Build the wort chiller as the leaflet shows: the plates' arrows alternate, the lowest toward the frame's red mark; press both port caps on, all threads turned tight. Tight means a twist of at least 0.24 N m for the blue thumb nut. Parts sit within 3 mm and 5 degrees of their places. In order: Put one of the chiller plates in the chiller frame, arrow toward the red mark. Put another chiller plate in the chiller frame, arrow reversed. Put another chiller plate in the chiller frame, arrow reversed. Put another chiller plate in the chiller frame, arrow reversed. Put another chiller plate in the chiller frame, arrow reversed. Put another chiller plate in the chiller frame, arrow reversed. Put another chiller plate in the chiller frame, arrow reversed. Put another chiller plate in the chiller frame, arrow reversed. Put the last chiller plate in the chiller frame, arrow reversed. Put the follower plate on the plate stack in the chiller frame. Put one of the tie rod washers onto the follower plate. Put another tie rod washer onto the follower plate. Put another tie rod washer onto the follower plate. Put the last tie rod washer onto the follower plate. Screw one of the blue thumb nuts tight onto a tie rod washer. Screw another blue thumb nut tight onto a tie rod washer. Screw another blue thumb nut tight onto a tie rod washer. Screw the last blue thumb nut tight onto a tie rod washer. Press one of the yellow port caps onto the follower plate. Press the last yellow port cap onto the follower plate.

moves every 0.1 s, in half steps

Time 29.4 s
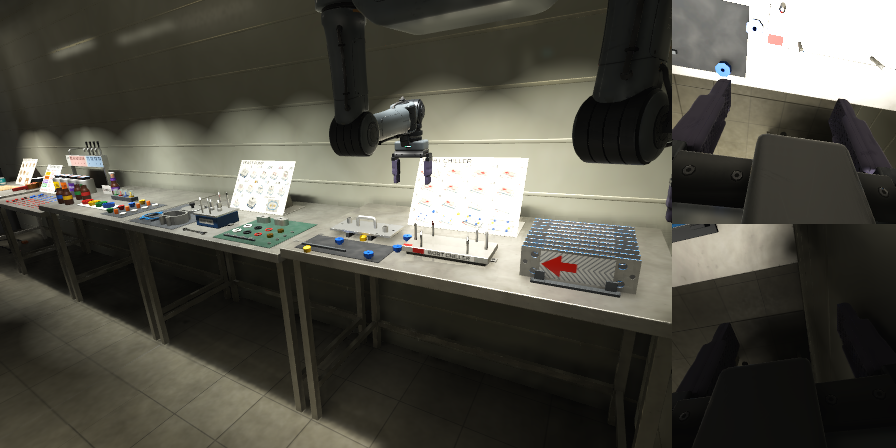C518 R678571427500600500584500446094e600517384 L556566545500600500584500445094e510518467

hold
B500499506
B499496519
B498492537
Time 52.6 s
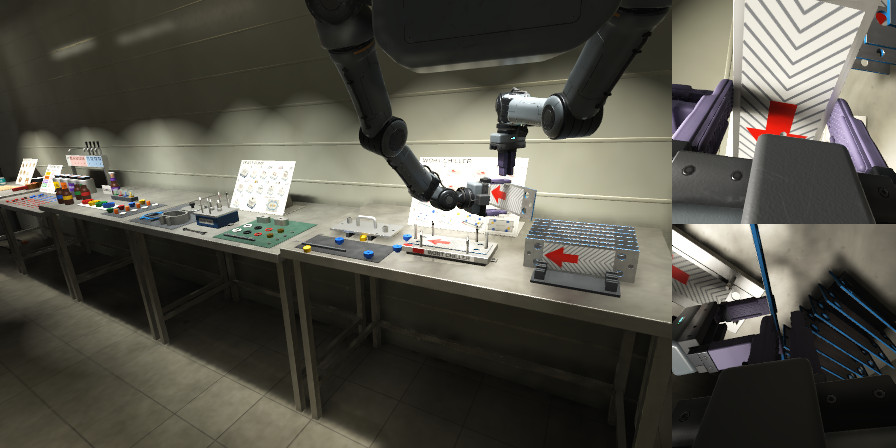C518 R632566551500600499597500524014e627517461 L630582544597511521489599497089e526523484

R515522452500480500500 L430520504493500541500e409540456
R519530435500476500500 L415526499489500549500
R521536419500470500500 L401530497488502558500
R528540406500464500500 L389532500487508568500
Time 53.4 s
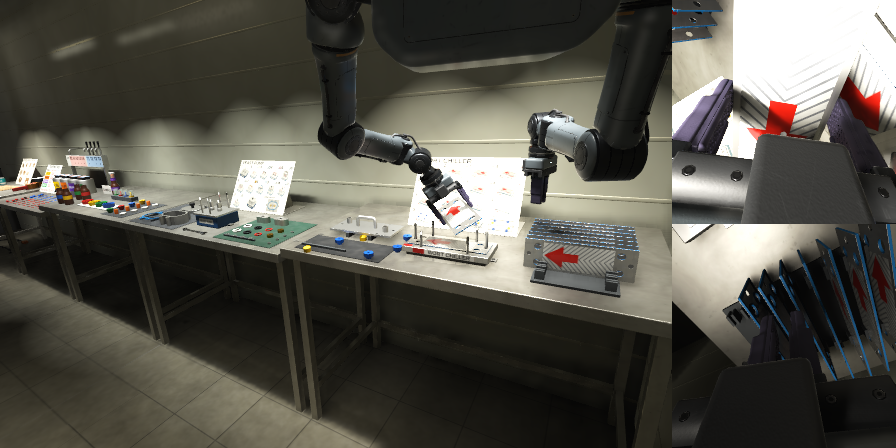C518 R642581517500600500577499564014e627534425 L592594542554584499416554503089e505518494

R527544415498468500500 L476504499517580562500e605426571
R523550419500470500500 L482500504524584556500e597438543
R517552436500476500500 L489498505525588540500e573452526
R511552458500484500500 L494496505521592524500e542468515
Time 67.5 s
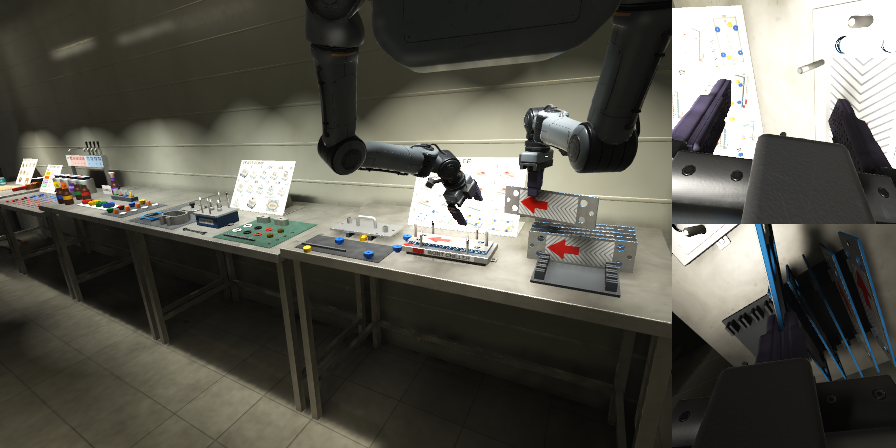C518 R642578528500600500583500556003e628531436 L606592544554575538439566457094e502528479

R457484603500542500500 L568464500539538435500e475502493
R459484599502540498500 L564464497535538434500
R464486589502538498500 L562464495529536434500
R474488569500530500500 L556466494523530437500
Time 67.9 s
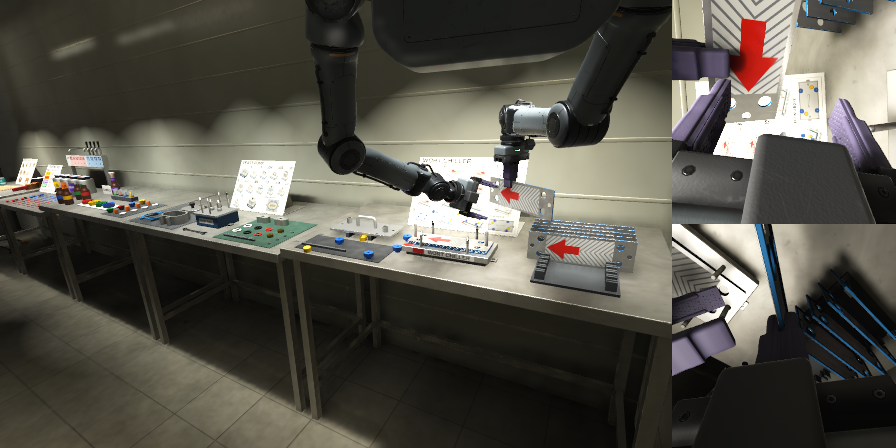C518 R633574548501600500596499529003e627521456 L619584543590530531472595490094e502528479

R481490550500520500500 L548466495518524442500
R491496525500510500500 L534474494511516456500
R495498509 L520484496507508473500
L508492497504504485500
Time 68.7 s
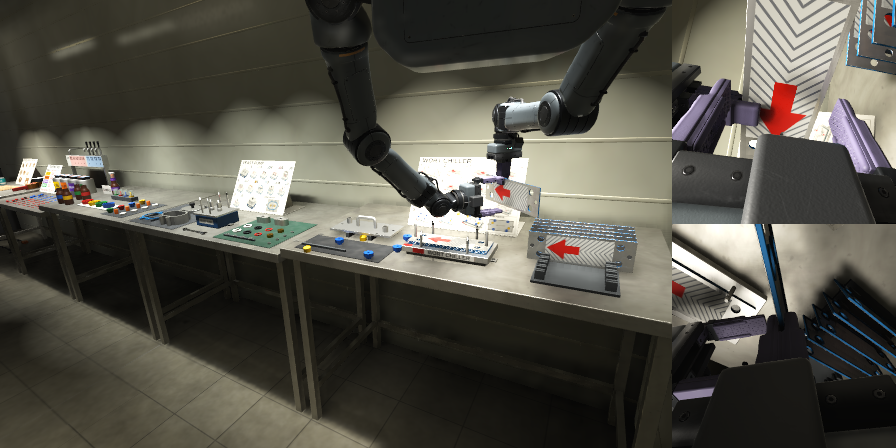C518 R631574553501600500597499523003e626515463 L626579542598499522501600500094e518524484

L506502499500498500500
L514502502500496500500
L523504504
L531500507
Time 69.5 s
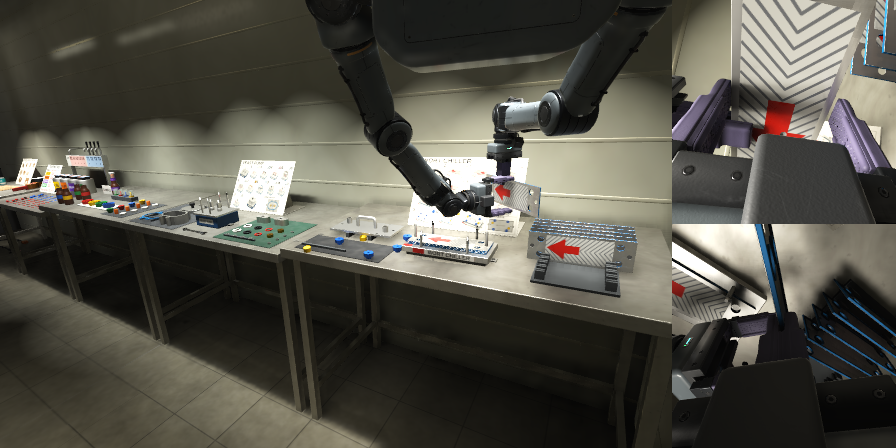C518 R631574553501600500597499523003e626515463 L634580543597499523501600500094e531520485

hold
hold
L498502500500500500487
hold
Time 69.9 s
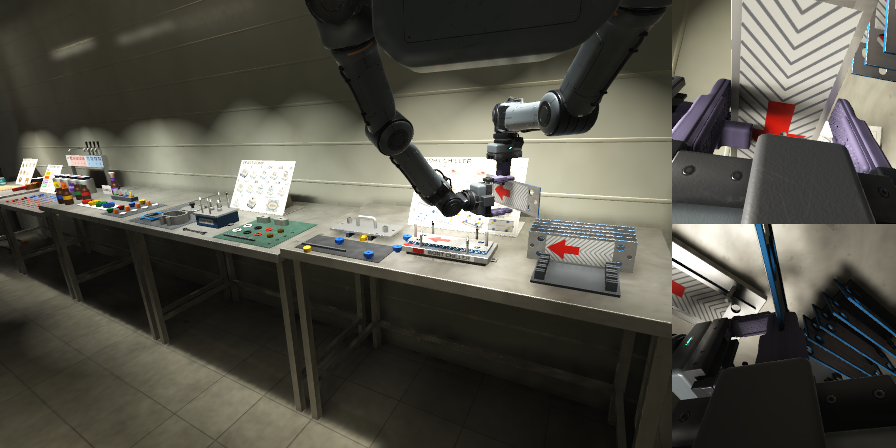C518 R631574553501600500597499523003e626515463 L634580544597499523501600500094e532520486

hold
hold
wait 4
R500498500500500500511
hold
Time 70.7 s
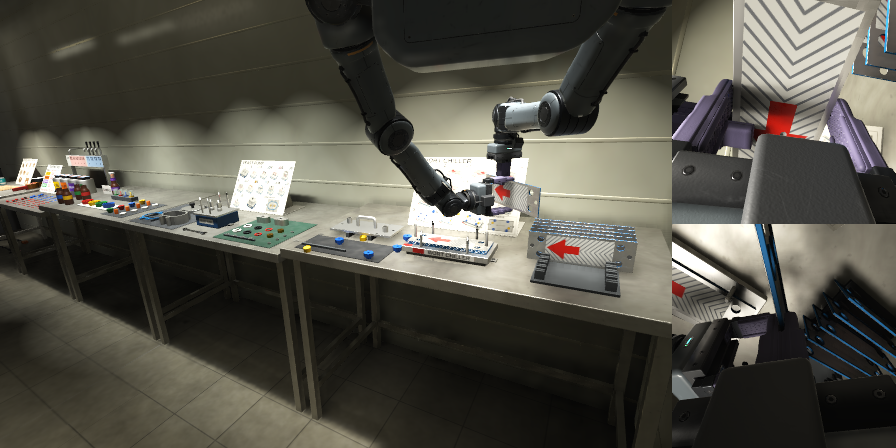C518 R631574553501600500597499523003e626515463 L634580544597499523501600501089e532519486

hold
L500500500
hold
hold
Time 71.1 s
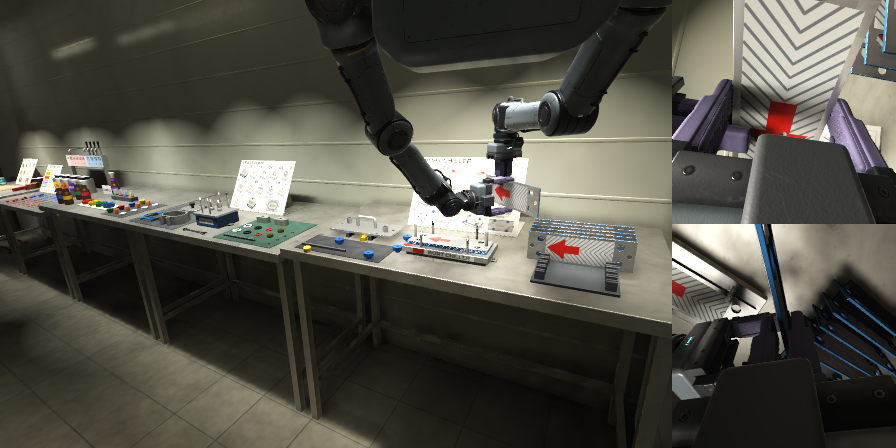C518 R631574553501600500597499523014e626515463 L634580544597500523500600500089e532520486

R500490500
R500472500
R500462500
R502462500 L498500500500500502500
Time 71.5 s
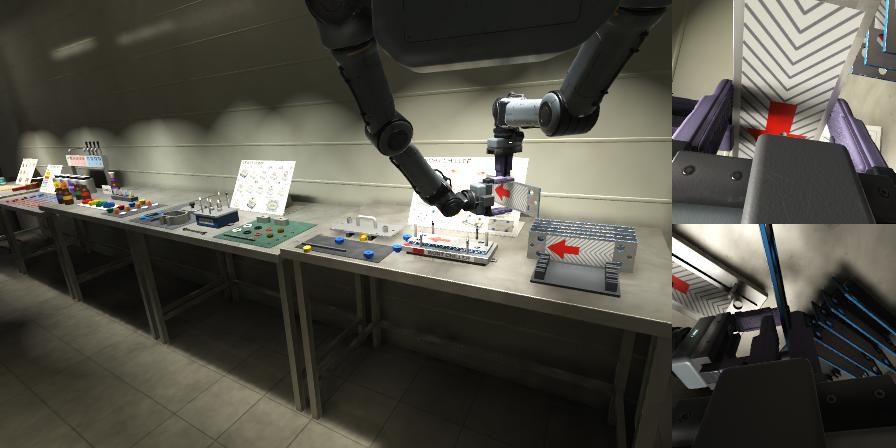C518 R631568553501600500597499523014e626515463 L634580544597499523501600500089e532520486

R505476493500498500500 L484506500497498510500
R510498481500492500500 L462516502495498525500
R516518466500484500500 L438522501492500537500e392526492
R528530447500474500500 L416526501487502550500e385514497
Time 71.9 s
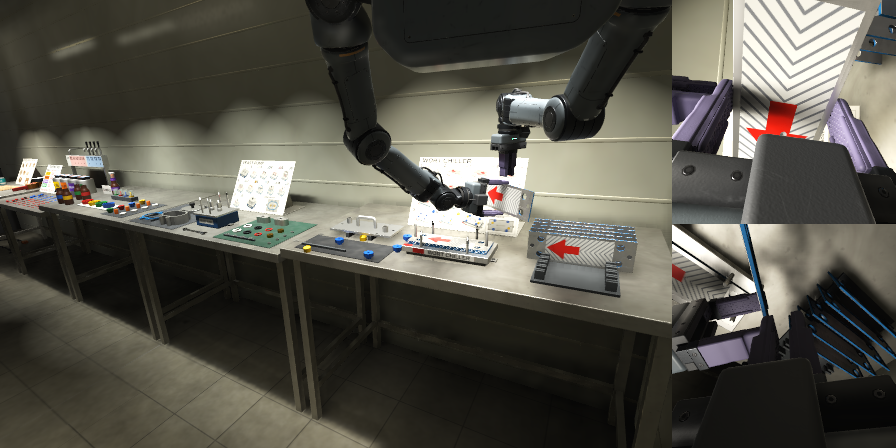C518 R633567549501600501596499529014e627518459 L627583544595518524483598496089e515525484

R541540431498466500500 L400530501485502560500
R547548418498460500500 L387534499483506568500
R554552411500456500500 L381534497484512574500
R556552407500456500500 L395530496490530576500
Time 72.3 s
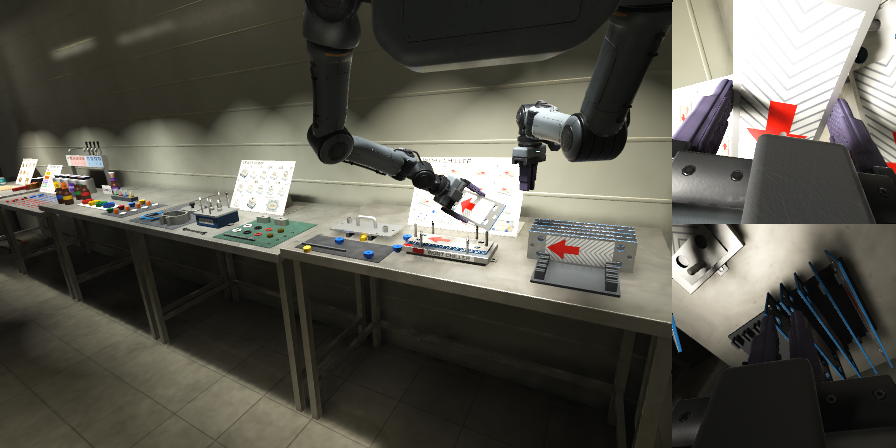C518 R643577532500600500583499556014e630528443 L602591543575564515437576487089e494521489

R554552407500456500500 L415526493494552575500
R549552420500460500500 L443516496502566572500
R544552429498464500500 L466508498510576569500
R534554444498472500500 L480502498517582562500
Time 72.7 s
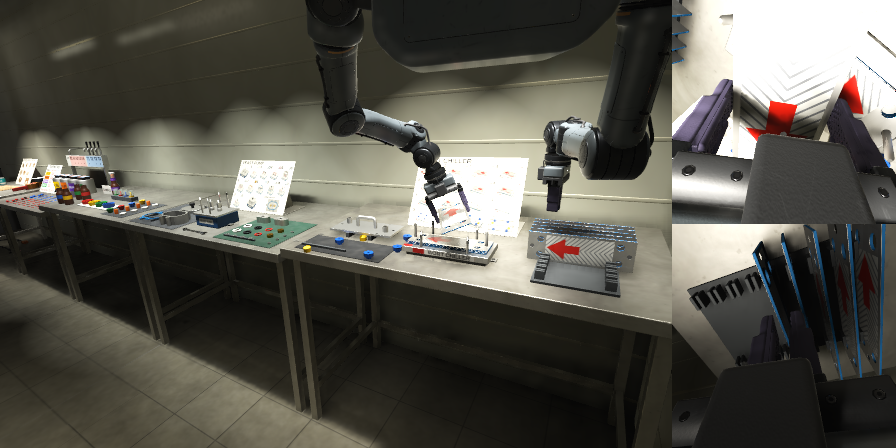C518 R653587516500600500565500576014e629534427 L588595542538592494409538519089e509506507

R526556459500480500500 L486498504524586552500
R512542479500490500500 L491498507522590534500
R503524492 L497498506516594518500
R500510502 L500496504509596507500
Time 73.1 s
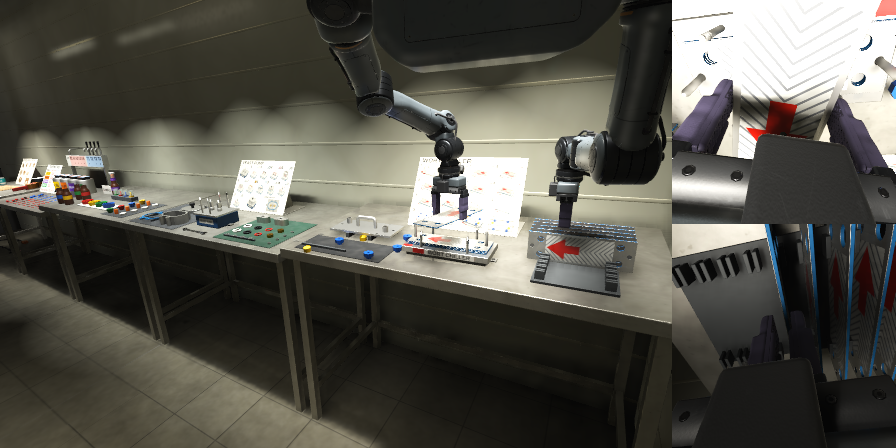C518 R658598508500600500554500584014e630534423 L585596543500600499443501582089e527496511

L502498500502596502500
L502502500500596500500
R500498500 L502506502500594498500
L500518500500586498500
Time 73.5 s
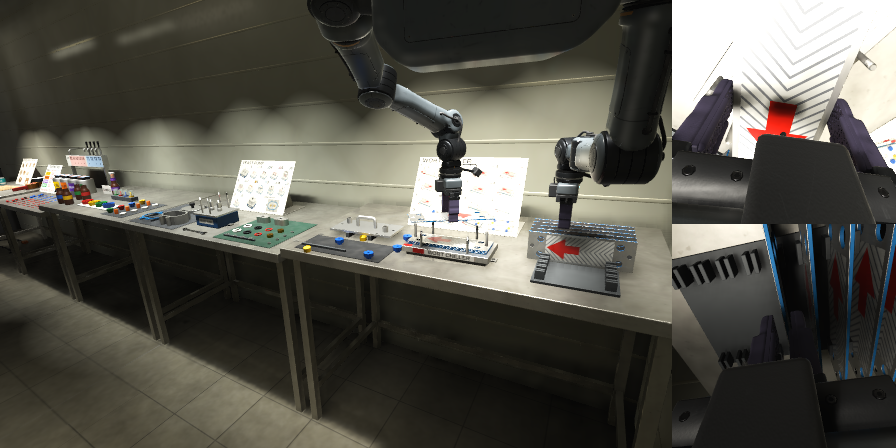C518 R658598508500600500555500584014e630534423 L585596543499600500513500599089e528492513

L500532500500576500500
L502530500500554500500
L502520502500530500500
L500510502500514500500
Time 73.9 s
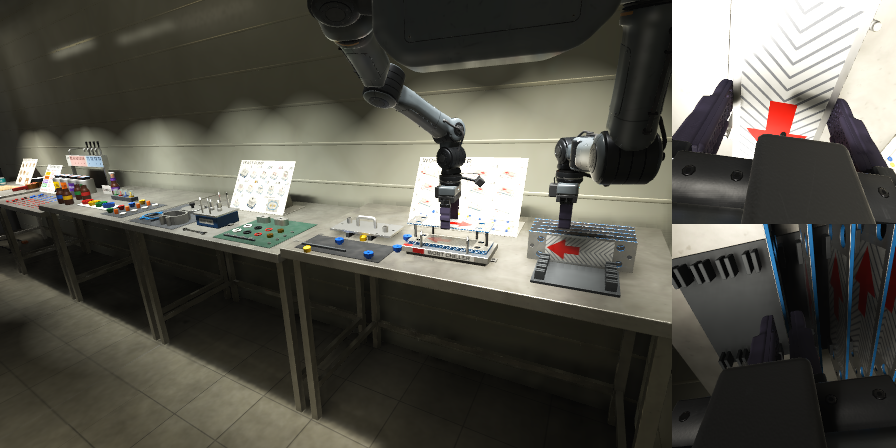C518 R658598508500600500555500584014e630534423 L585602543499600500553500585089e533492511

hold
hold
R500504500500498500500 L498504500
R500512500 L498510500500500498500
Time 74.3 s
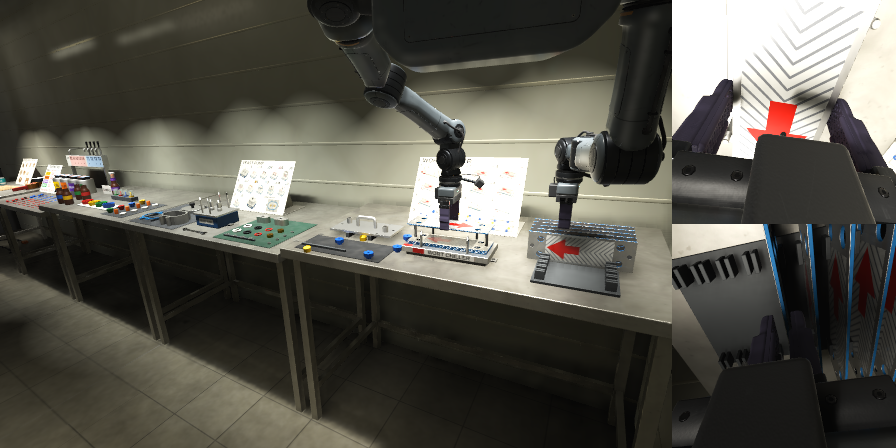C518 R658598508500600500554500584014e630534423 L585603543500600500554500584089e533492511

R500524500 L500524500
R500534500 L500538500
R502540500e500500502 L500546498
R500538500502500500486 L500546498500500500510
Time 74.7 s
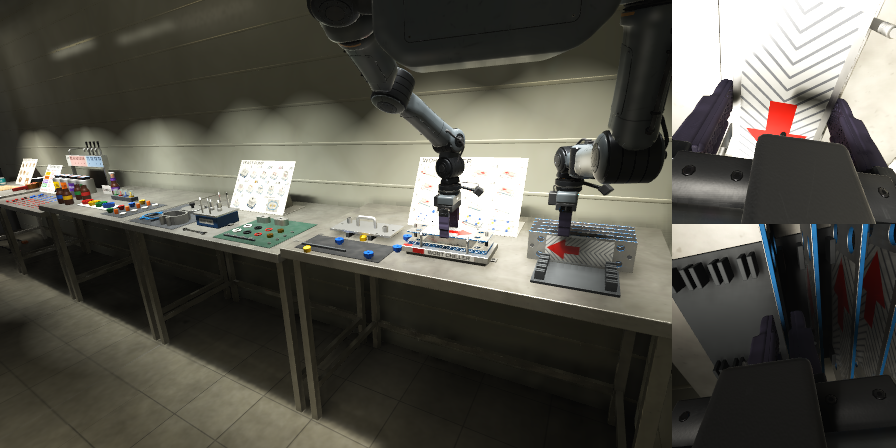C518 R658605508500600500554500584014e631534423 L585611543501600500554500584089e539497506

R496526500 L496540498
R502514498 L500524498
L500508500500500500500
R498502500
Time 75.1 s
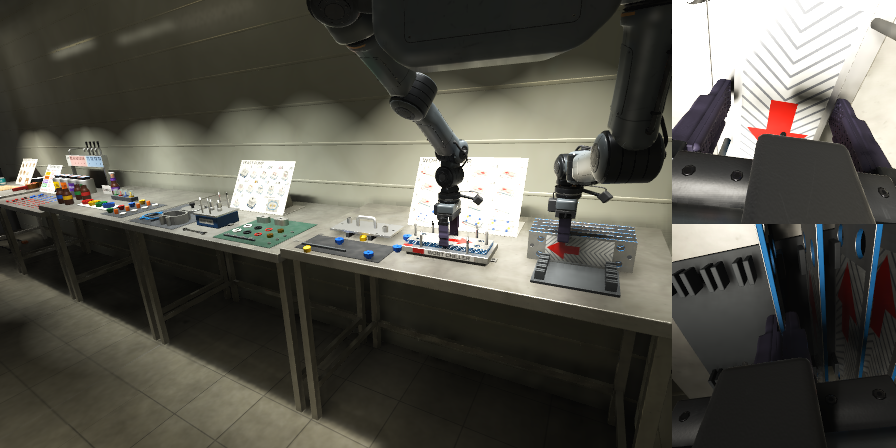C518 R658609508500600501554499584003e632534424 L585616543501600500555499584094e549500496

hold
hold
L500500500
hold
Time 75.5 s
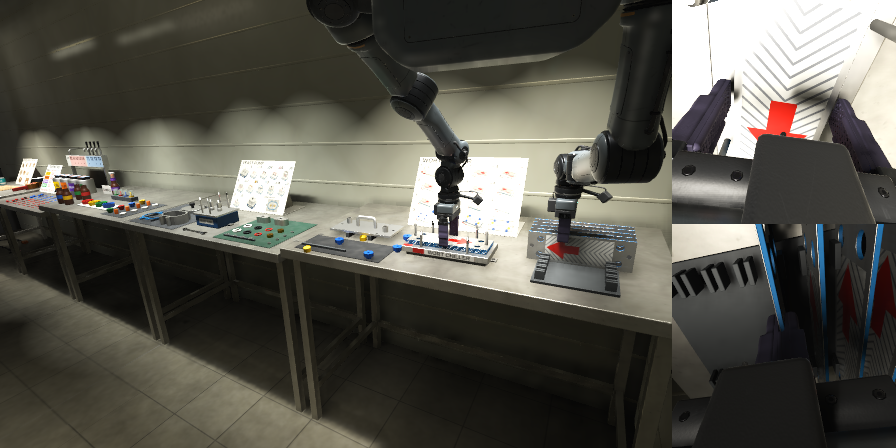C518 R658609508500600500554500584003e632534424 L585616543501600500555500584094e549501496

hold
hold
R500490500 L495498492e471500527
R500474500 L500478496e435492552
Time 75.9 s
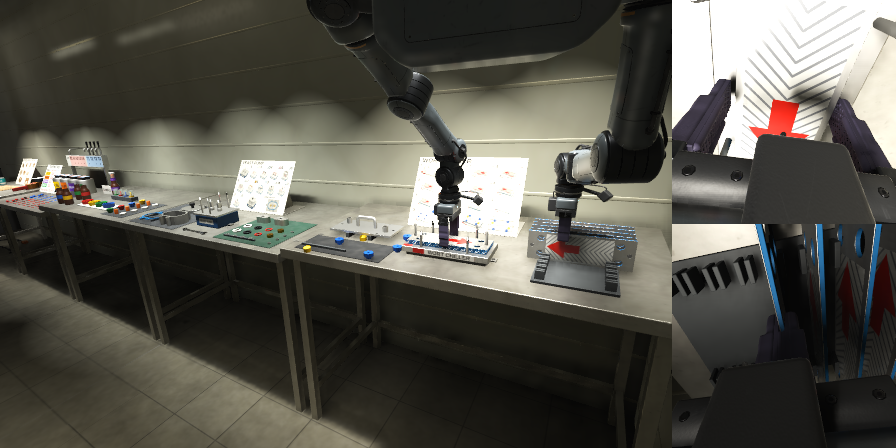C518 R658607508500600500554500584003e631534423 L585616542501600500554499584094e547500498

R498450502 L502446504500496500500e417480566
R498430500 L507428505500486500500e426470559
R502414502 L512430503500466500500
R498412504498502500500 L520444498500446500500
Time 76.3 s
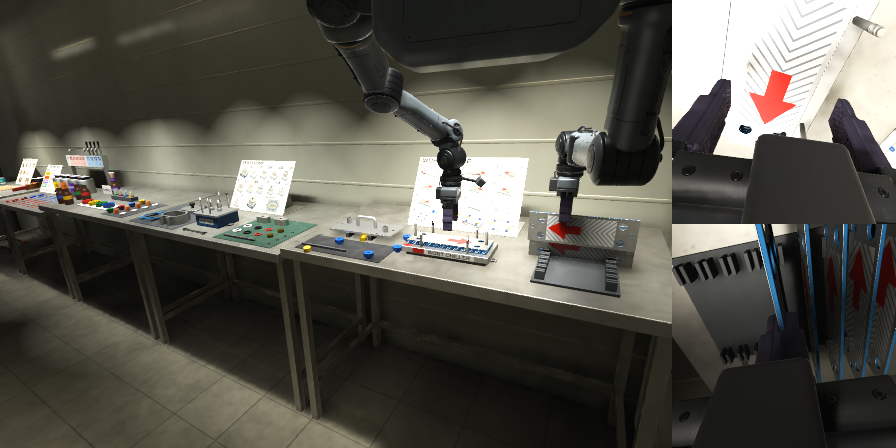C518 R658591508500600501554499584003e629535422 L587601543500600501538499592094e532495510

R488424517498510500500 L526464497500428498500
R478438539500518500500 L530478497500414498500
R465456564500530500500 L532486496498410500500
R453472584500540500500 L532488496498408500500
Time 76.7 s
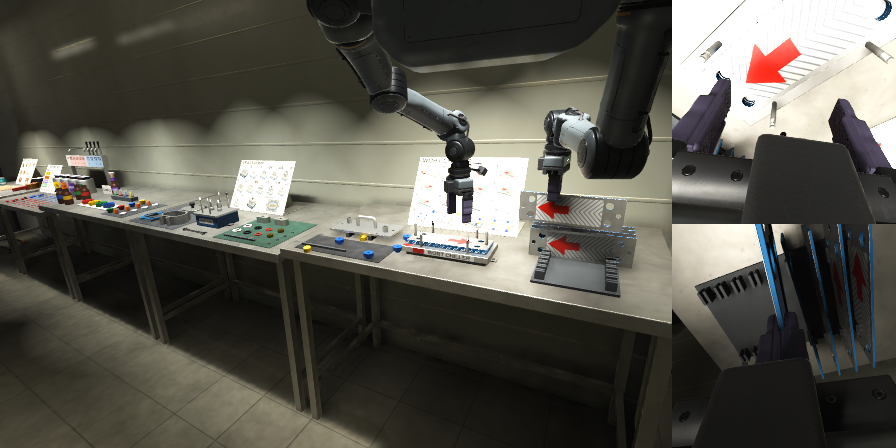C518 R651579519500600500569500573003e629533429 L594596542501600501475500597094e535495509

R444480597500546500500 L532490498498408498500
R441484599500548500500 L532490496494408497500
R443484599502548500500 L536488494484410486500
R446482595502546500500 L540488494479412470500
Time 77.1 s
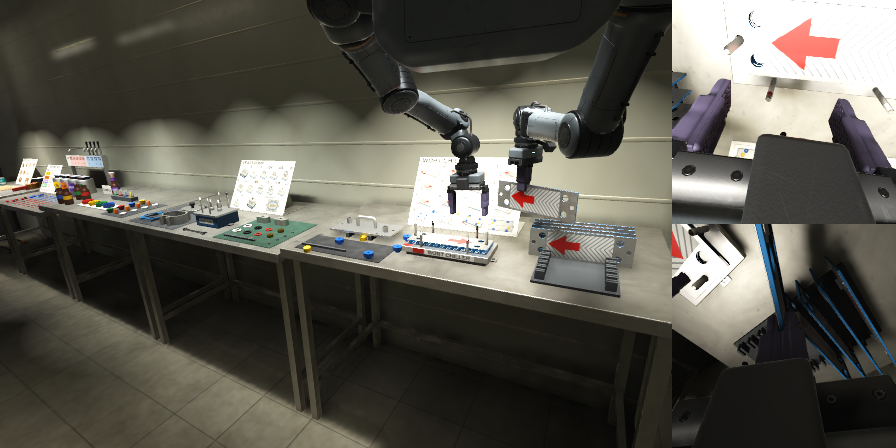C518 R639576540500600500590500543003e629526448 L602594541510599495419511557094e540496506

R453486580500538500500 L538490496477418456500
R463488563500530500500 L542488499480422444500
R476492539502520500500 L544484501487426437500e376594450
R484496522500512500500 L543480503494432430500e384600420
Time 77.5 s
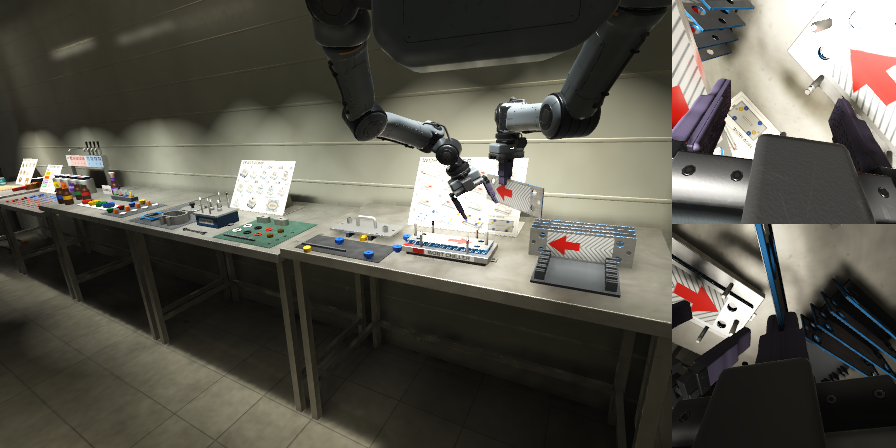C518 R632574553500600501597500524003e626516461 L611591541552585500415552502094e518511501

R495498509 L543478505502446425500
R498498504500502500500 L543472507507464423500
L543468505513482422500
L540470502518492424500
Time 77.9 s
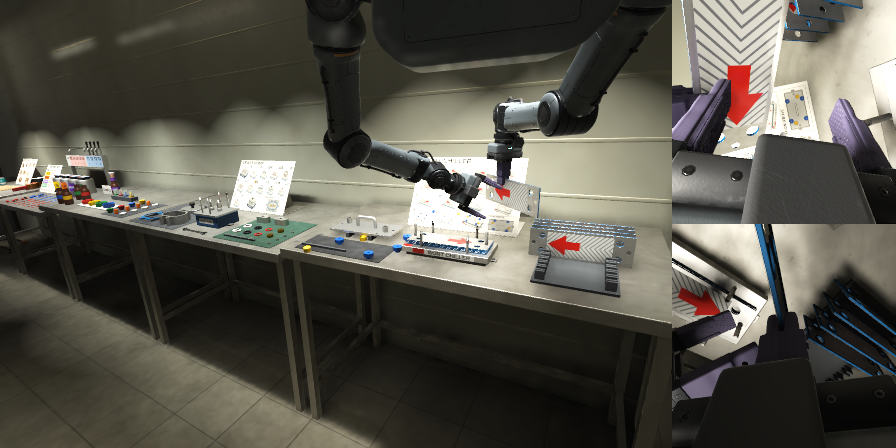C518 R631574553500600500598500522003e625515463 L619586542585550518451587488094e506525484

L536472498518498430500
R502498500 L532474496517500438500
L520478498511500456500
L512486499507500473500
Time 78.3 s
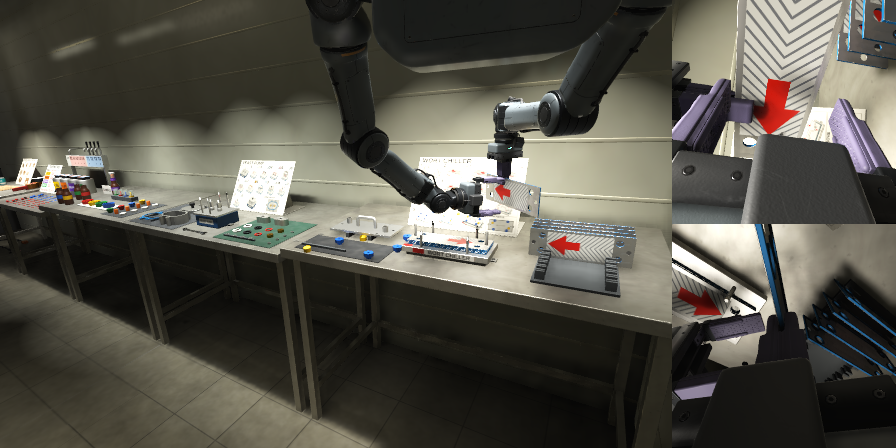C518 R631574553500600501597500522003e625515463 L626580542597504522496600499094e516526482

L504494500505500487500
L502498500502500496500
hold
hold
L502500500
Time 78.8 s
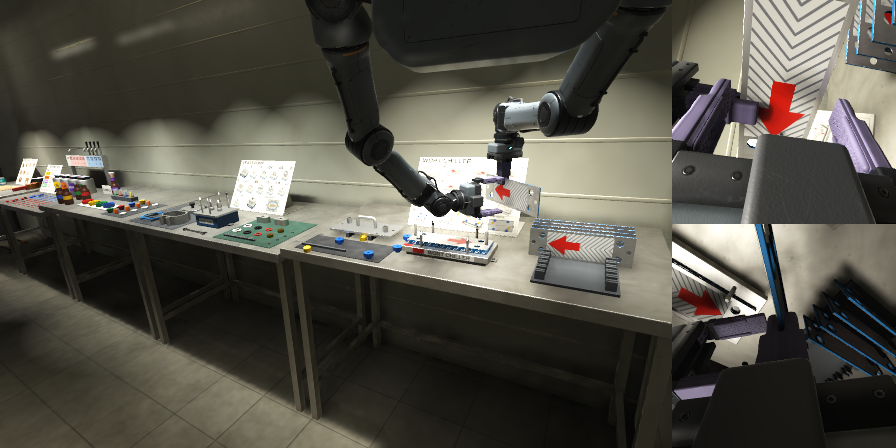C518 R631574553500600501597500522003e625515463 L626580542597500522500600500094e519525483

L504500498
L514500498502500498500
L522500502
L533498504
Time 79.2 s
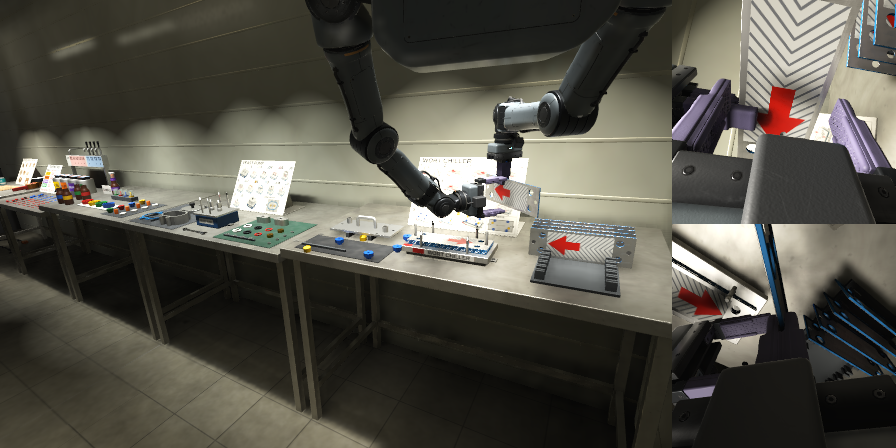C518 R631574553500600501597500522003e625515463 L629580542597499522501600501094e523523484

L533500506500498500500
L527500505
L517500504500500500500
L508500503
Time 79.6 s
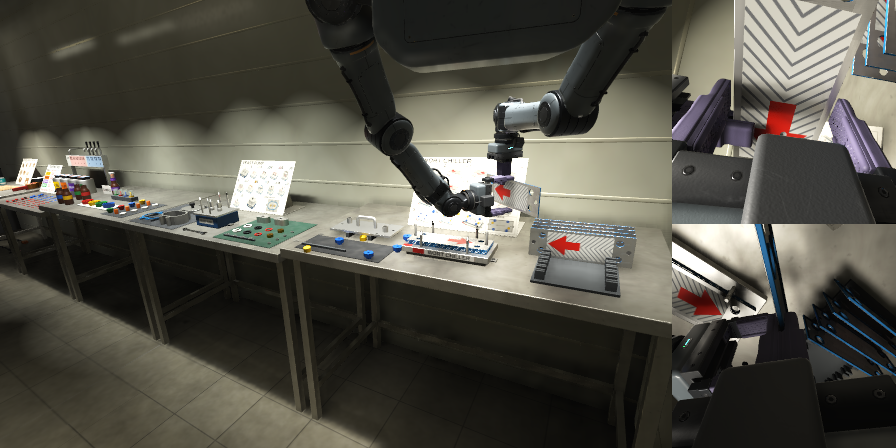C518 R631574553500600501597500522003e625515463 L634580543597498523501600501094e532519486

hold
hold
L500500500500500500487
hold
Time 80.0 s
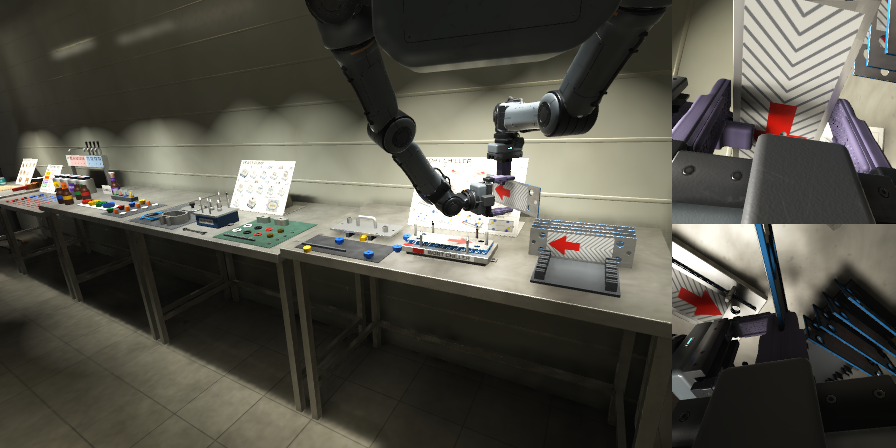C518 R631574553500600501597500522003e625515463 L635580543597499523501600501094e533519486

L500500500
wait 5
R500500500500500500511
hold
hold
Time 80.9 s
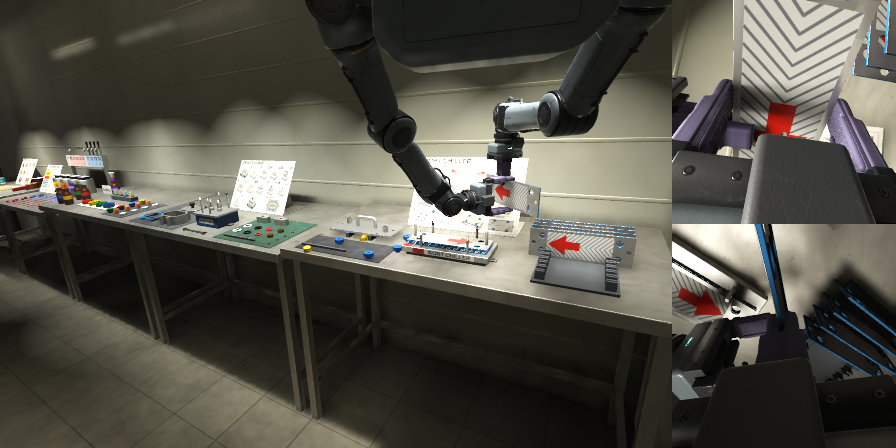C518 R631574553500600501597500522003e625515463 L635580543597499523501600501089e533519486

hold
hold
hold
R500490500
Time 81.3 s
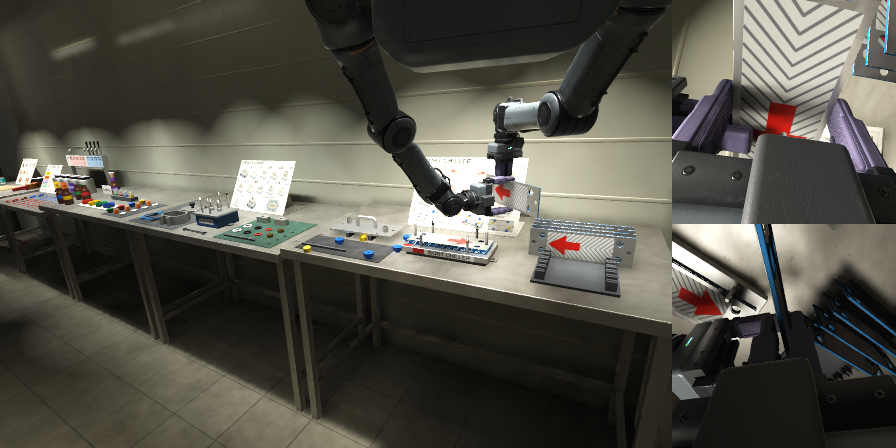C518 R631574553500600501597500522014e625515463 L635580543597499523501600501089e533519486

R500472500
R500462502
R502462502 L498500500500500502500
R506474495500498500500 L490506499497496508500
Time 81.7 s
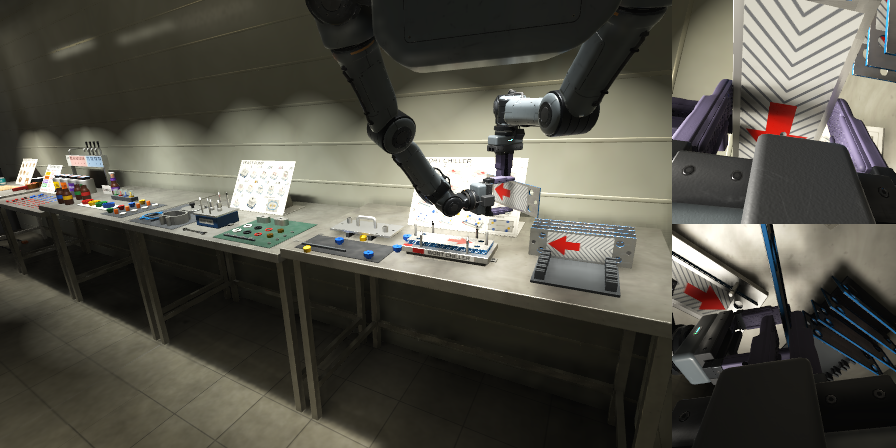C518 R631566553500600501597500522014e626515463 L635580543597499523500600501089e532519486

R509496487500492500500 L472512501494490517500e432544463
R512512481500490500500 L456514505493488523500
R521518471500486500500 L445516508491480531500
R530524464500478500500 L433520512486470538500
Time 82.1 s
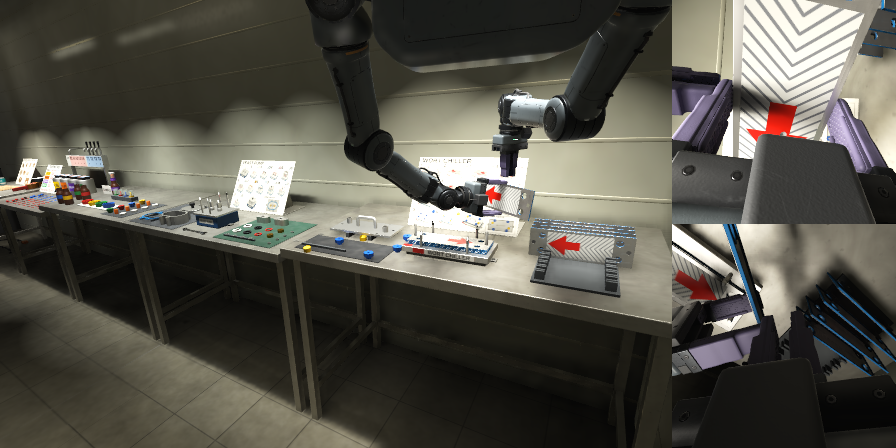C518 R634567550500600501595499530014e628518459 L626583545593518533483598495089e516529475

R537532454498474500500 L422524507482464540500e430532431
R542536447498468500500 L411526510475456545500e445522438
R553542438500462500500 L395528512466446552500
R562550425500458500500 L390530506456442553500
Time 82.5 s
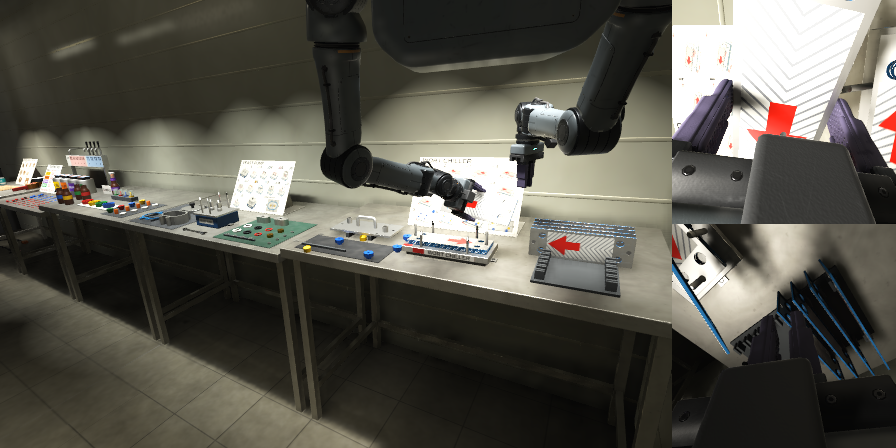C518 R644575538500600500585500552014e630525448 L605589547565556552456583465089e504534461

R565554418500454500500 L399530499447448552500
R564556424500454498500 L423524497443460551500e550496515
R558562429500458498500 L453520495439476547500
R548562442500466500500 L479524488440490543500
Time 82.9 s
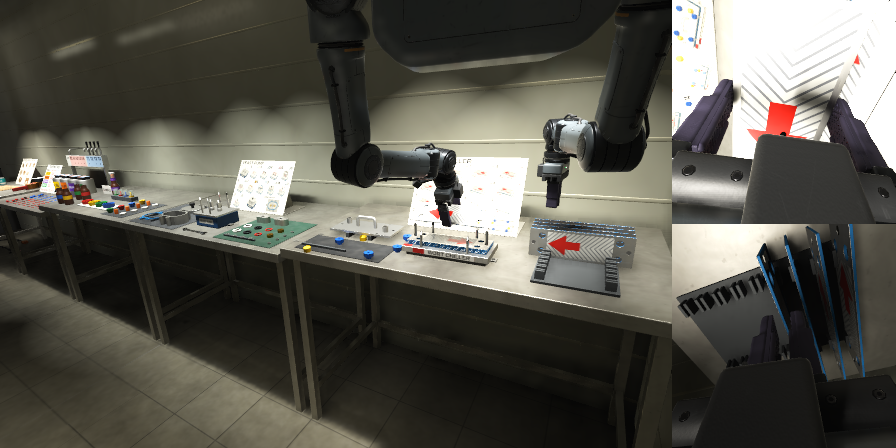C518 R656586523500600500566500575014e632531434 L588595546526589538450546427089e513534462

R532558462500478500500 L491530489446498536500
R516544482500488500500 L497532490457500529500
R507524493 L501524494474502517500
R502508498 L502512496487502508500
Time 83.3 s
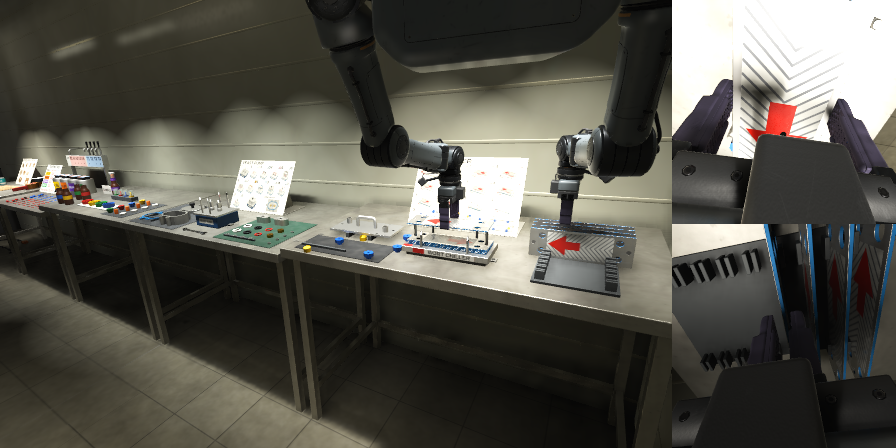C518 R663598515500600500554500584014e634532430 L586602543501600502445502416089e528527474

R498502500 L500504498494500503500
hold
hold
hold
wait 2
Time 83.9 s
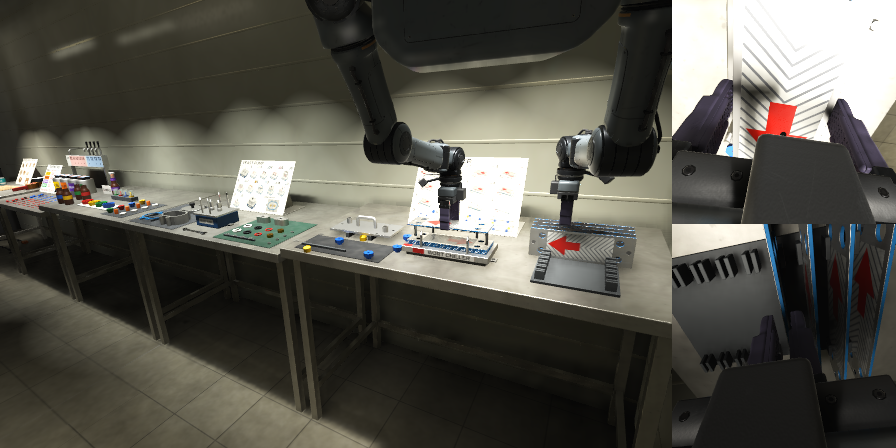C518 R662598515500600500554500584014e634532430 L586603543500600499445500416089e530526476

R500500500
L502498500
hold
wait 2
R500504500 L498504502502500502500
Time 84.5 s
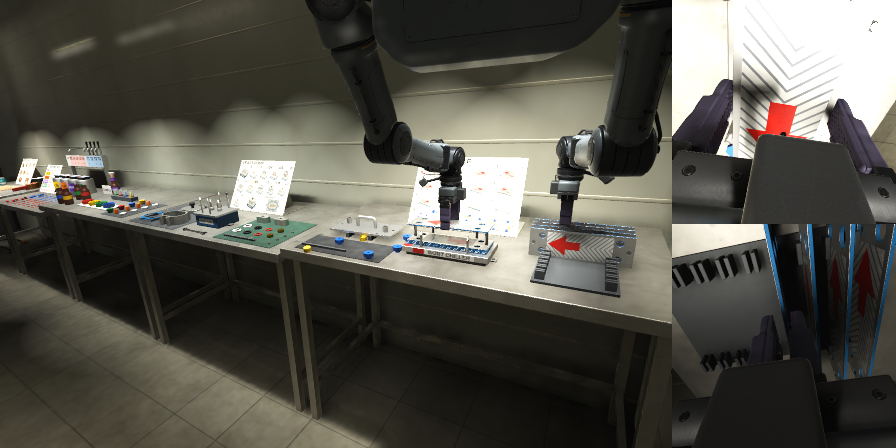C518 R662598515500600500554500584014e634532430 L586603543500600500445500416089e530526476

R500510500500502500500 L498510502
R500522500 L498522500502500500500
R500532500 L498532500502500500500
R500538500 L498542500
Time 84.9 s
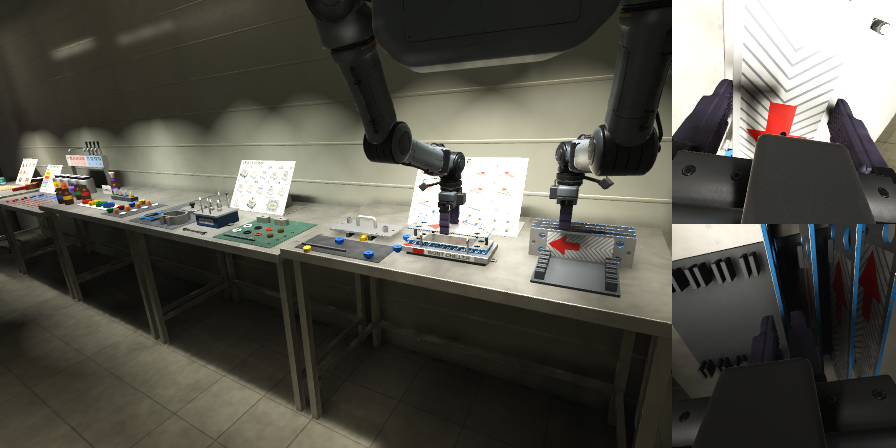C518 R662603515500600500555500584014e635532431 L586607543499600501445501416089e530525477

R500538500500500500486 L500542500502500500510
R500528500 L500532500
R500516498 L500520500
R502506500 L500508500
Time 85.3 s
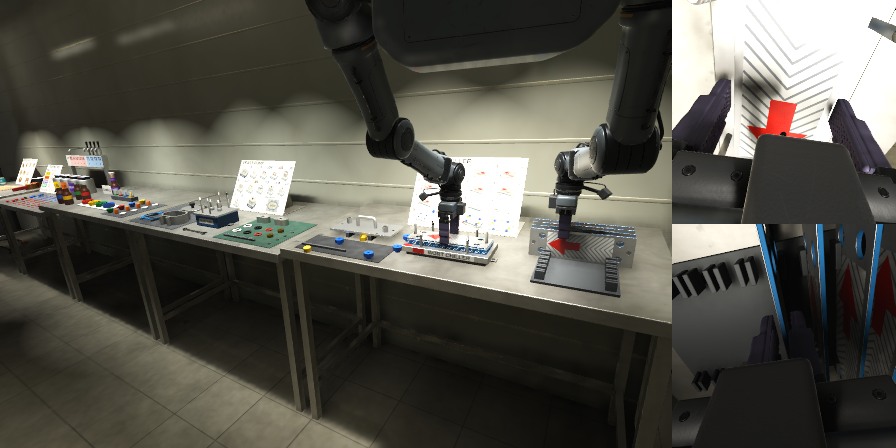C518 R662609515500600500555500584010e636532432 L586615543500600502445501416094e532523479

R500502500
L498502500
hold
hold
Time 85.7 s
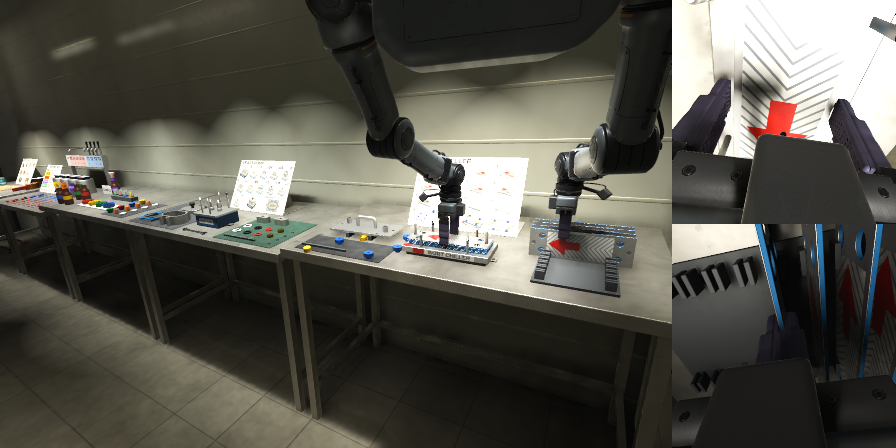C518 R662609515500600500555500584003e636532432 L586615543500600502445501416094e532523479

hold
R500488500 L500486500
R500472500 L502470500
R500446502 L508450501506504495500
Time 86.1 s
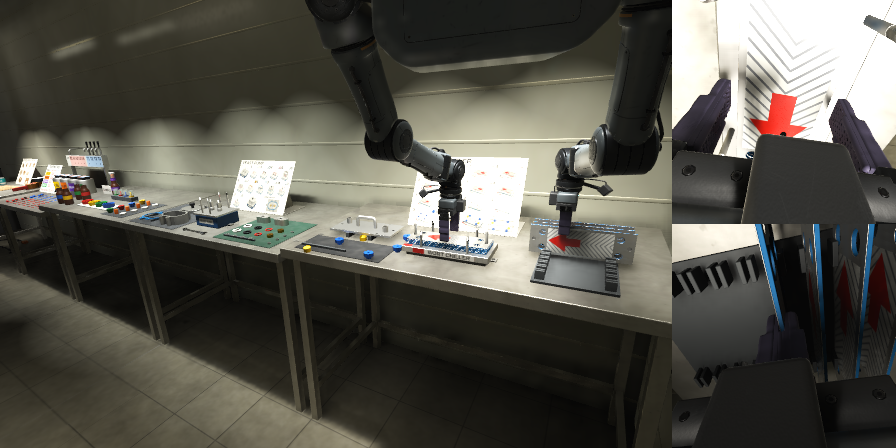C518 R662605515500600500555500584003e635532431 L586611543500600503445502417094e531524478

R500422500 L516432502513510490500
R498410502 L531432505528520479500
R495410507500504500500 L549442507542528465500e443534444
R481424524500514500500 L563458505549536452500
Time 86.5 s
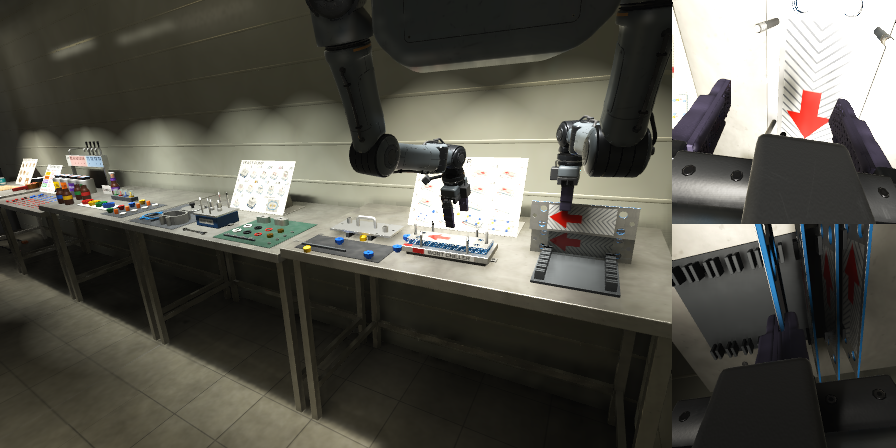C518 R661586516500600501557500582003e632533430 L594597544522594525435533431094e521531468

R463442546500526500500 L575466504552540444500
R444460571500540500500 L577466503551542438500
R431474588500550500500 L576462500547544432500
R426480595500552500500 L574462496540544429500
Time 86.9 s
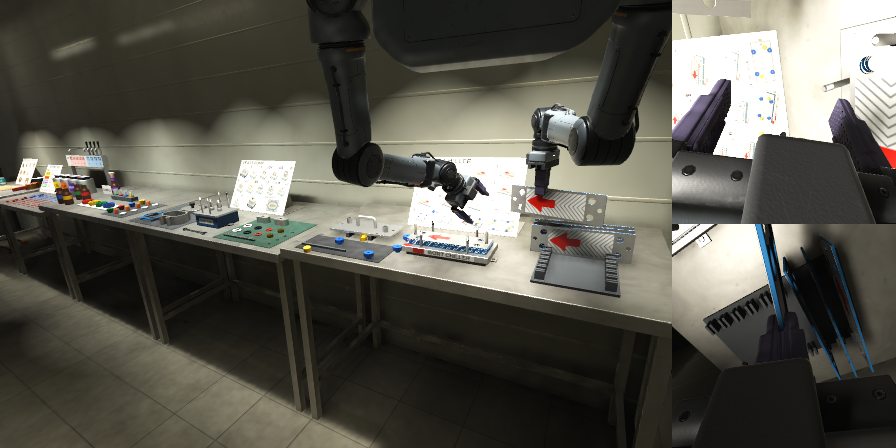C518 R648578532500600500580500560003e631529441 L611589544570560539447580472094e511534462

R426480595500552500500 L570460492532542428500e516490534
R437484584500548500500 L559464489525534433500
R447486570502540500500 L553466488517526440500
R458488555502530500500 L539472492513520452500
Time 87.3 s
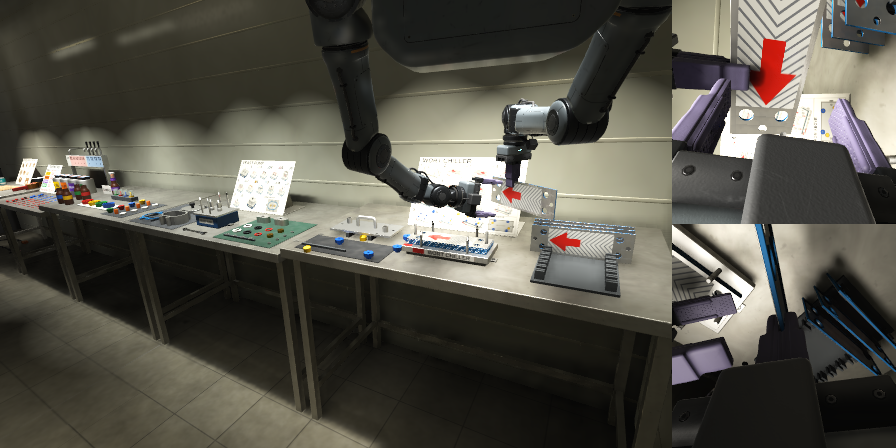C518 R635575549500600501595500530003e628519458 L624582542596513526487599497094e517530473

R468490538500522500500 L526480497508512467500
R482494522500512500500 L512488501506506479500
R495498507500504500500
R500500500
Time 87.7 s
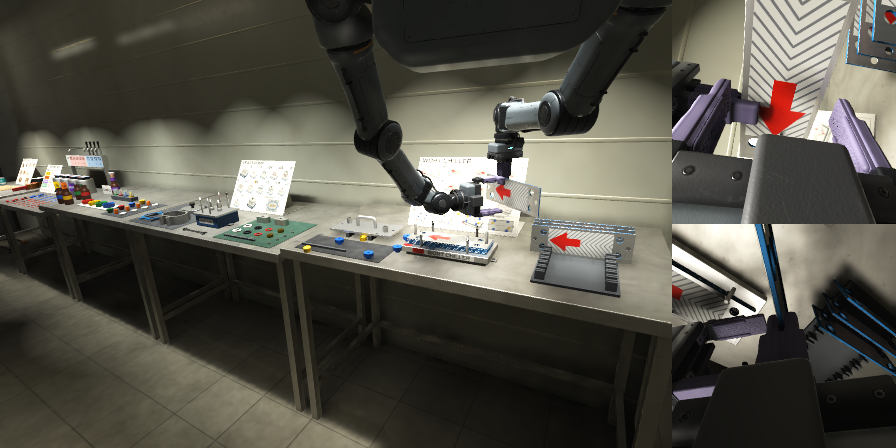C518 R631574554500600501598500522003e626515463 L626579542598500522500600501094e525523483

hold
hold
L502500500
L506502497500498498500
L516502498
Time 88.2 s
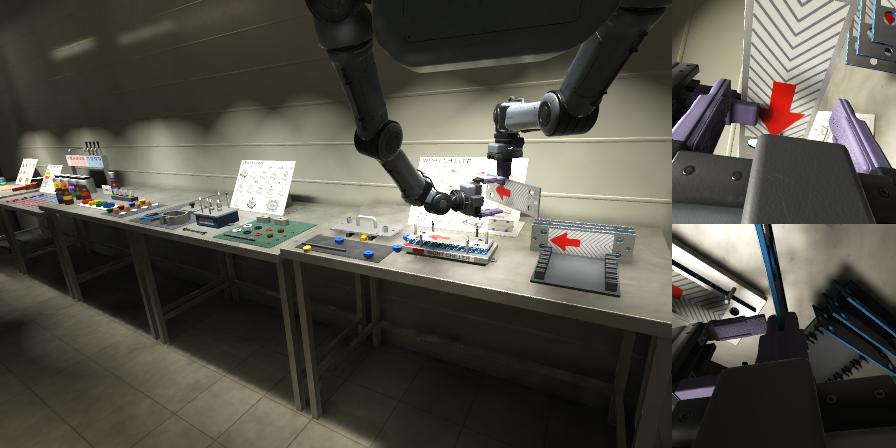C518 R631574554500600501598500522003e626515463 L626580542597500522500600500094e525523483

L525500503
L531500509
L533500506e553466520
L527500505e542474511
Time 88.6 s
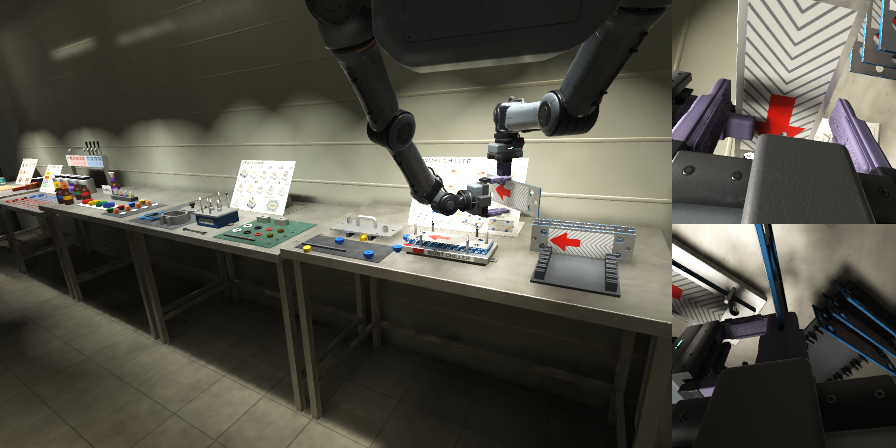C518 R631574554500600501598500522003e626515463 L633580543597499523501600501094e535517488

L517500504e529484505
L508500503e516492500
Le506498499
hold
